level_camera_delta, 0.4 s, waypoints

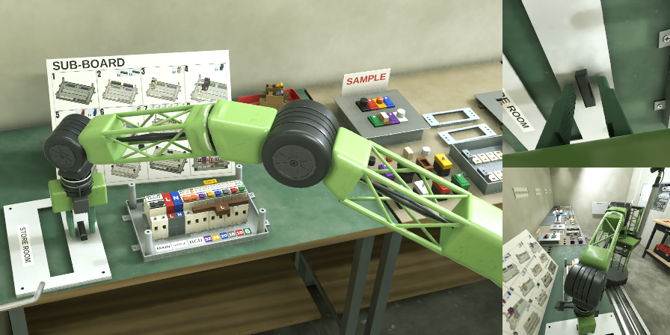R -306 1151 1232, 0 100 1, 95 0 32, 32. Base. Camera 1165, 3 61 79, 100 -5 0

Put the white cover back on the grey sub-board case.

R500503500500499500485 B500500500
